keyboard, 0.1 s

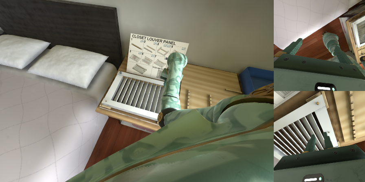R 195 590 431, 0 100 0, 88 0 -48, 28. L -537 148 59, 0 100 0, 88 0 47, 110. Base. Head -28 56. Camera 1516, 0 83 56, 100 0 0

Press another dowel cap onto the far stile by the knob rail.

R> d22 f1 s11
